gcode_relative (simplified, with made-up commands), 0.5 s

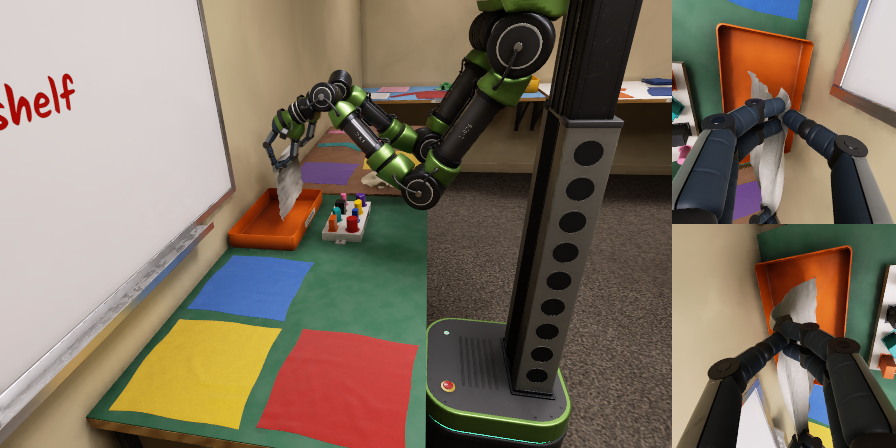R 681 -75 250, 41 -2 -91, -91 4 -41, 0, tips 0 -6 146, 12 6 147, -12 5 147. L 679 118 248, 41 3 -91, 91 6 41, 0, tips 0 8 143, 12 -7 145, -12 -8 145. Base. Camera 251 1170 614, 22 -86 -46, -97 -22 -6

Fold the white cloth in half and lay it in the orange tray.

T1 G91 G1 X0.0 Y0.0 Z0.0 A0.0 B0.0 C0.0 S0.1
